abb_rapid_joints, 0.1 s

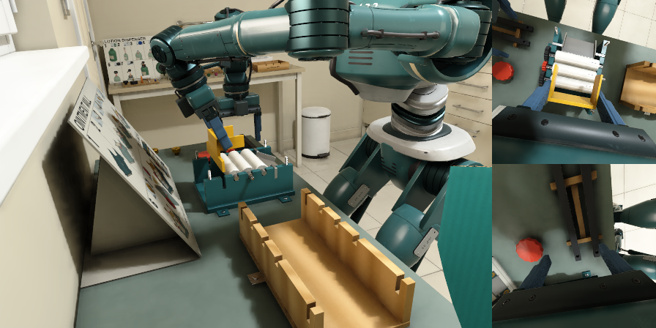R joints 96 45 -109 125 -94 75 -10, 352 -152 60, -1 0 -100, -100 1 1, 91. L joints 97 13 -100 72 -62 96 -121, 449 35 138, -38 0 -93, -1 100 0, 79. Torso joints 301. Base. Camera 615 769 384, -26 -88 -38, -95 31 -6
T_ROB_R: MoveAbsJ [96.2,44.9,-109.1,124.7,-94.3,75.3,-9.8], vmax, fine, tool0;
T_ROB_R: g_MoveTo 91.2;
T_ROB_L: MoveAbsJ [96.5,13.0,-99.6,72.4,-62.3,95.8,-120.9], vmax, fine, tool0;
T_ROB_L: g_MoveTo 79.3;
Set_torso [300.9];
Set_base [0.0,0.0,0.0];

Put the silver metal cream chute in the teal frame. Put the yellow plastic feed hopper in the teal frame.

T_ROB_R: MoveAbsJ [96.2,44.9,-109.1,124.8,-94.4,75.3,-9.7], vmax, fine, tool0;
T_ROB_L: MoveAbsJ [96.6,13.0,-99.8,72.5,-62.6,95.7,-120.8], vmax, fine, tool0;
T_ROB_L: g_MoveTo 69.8;
Set_base [-0.1,0.0,0.0];
